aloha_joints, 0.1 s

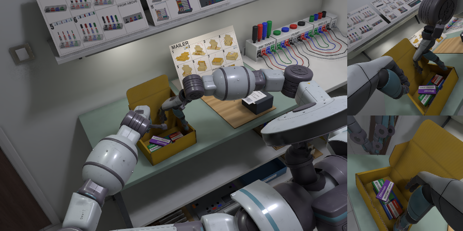R joints 125 23 -82 98 64 -72 47, 789 116 914, -2 -2 -100, 87 50 -3, 107, tips 21 -6 154, 30 122 154, 6 122 154. L joints 142 74 -94 123 68 -50 38, 728 267 1009, 29 -9 -95, -88 36 -30, 0, tips 21 -50 153, 30 -64 155, 6 -63 154. Torso joints 283. Base. Camera -228 524 1879, 71 -29 -64, -46 -88 -11
[2.470, 1.289, -1.649, 2.155, 1.184, -0.872, 0.661, 0.00, 0.021, -0.050, 0.153, 0.030, -0.064, 0.155, 0.006, -0.063, 0.154, 2.174, 0.409, -1.434, 1.710, 1.121, -1.262, 0.816, 0.90, 0.021, -0.006, 0.154, 0.030, 0.122, 0.154, 0.006, 0.122, 0.154, 0.283, 0.000, 0.000, 0.000]

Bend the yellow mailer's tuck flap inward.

[2.470, 1.288, -1.649, 2.155, 1.183, -0.873, 0.661, 0.00, 0.022, -0.047, 0.153, 0.030, -0.067, 0.155, 0.006, -0.069, 0.155, 2.172, 0.422, -1.427, 1.722, 1.140, -1.250, 0.775, 0.84, 0.021, -0.002, 0.154, 0.030, 0.116, 0.154, 0.006, 0.117, 0.154, 0.283, 0.000, 0.000, 0.000]
